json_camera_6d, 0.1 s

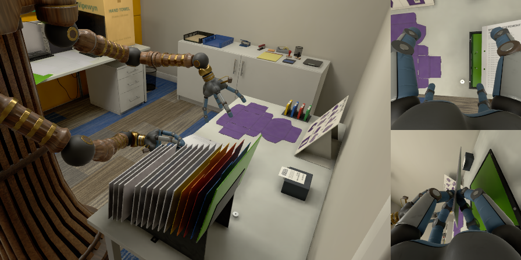R -67 74 1318, 99 12 -11, 5 43 90, 3, tips 0 -11 178, 12 1 177, 2 11 178, -10 -1 177. L 156 -106 1437, 46 84 30, 13 27 -95, 195, tips 0 110 179, 110 0 179, 0 -110 179, -110 0 179. Base. Camera 896, 6 -85 -53
{"right": {"position": [-0.067, 0.074, 1.318], "rotation": [-0.154, 0.896, -0.417, 0.053, 0.429, 0.902], "gripper": 0.003, "thumb": [0.000, -0.011, 0.178], "index": [0.012, 0.001, 0.177], "middle": [0.002, 0.011, 0.178], "ring": [-0.010, -0.001, 0.177]}, "left": {"position": [0.156, -0.106, 1.437], "rotation": [0.878, -0.478, -0.020, 0.126, 0.272, -0.954], "gripper": 0.195, "thumb": [0.000, 0.110, 0.179], "index": [0.110, 0.000, 0.179], "middle": [0.000, -0.110, 0.179], "ring": [-0.110, 0.000, 0.179]}, "base": [0.000, 0.000, 0.000]}

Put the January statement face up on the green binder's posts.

{"right": {"position": [-0.058, 0.078, 1.336], "rotation": [-0.145, 0.904, -0.402, 0.068, 0.415, 0.907], "gripper": 0.000, "thumb": [0.003, 0.014, 0.160], "index": [-0.020, -0.011, 0.152], "middle": [-0.008, -0.019, 0.156], "ring": [0.019, 0.007, 0.155]}, "left": {"position": [0.156, -0.106, 1.437], "rotation": [0.878, -0.478, -0.020, 0.126, 0.272, -0.954], "gripper": 0.195, "thumb": [0.000, 0.110, 0.179], "index": [0.110, 0.000, 0.179], "middle": [0.000, -0.110, 0.179], "ring": [-0.110, 0.000, 0.179]}, "base": [0.000, 0.000, 0.000]}
